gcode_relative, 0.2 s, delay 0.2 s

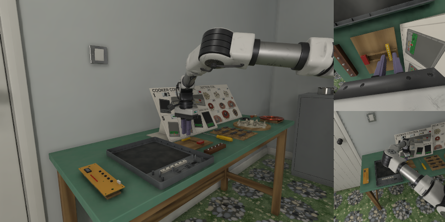R 766 -254 52, 0 -2 -100, 90 -43 0, 18. Base. Camera 529 595 299, 36 -92 -16, -93 -37 -2

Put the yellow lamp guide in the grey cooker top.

G91 G1 X0.1 Y0.4 Z-12.6
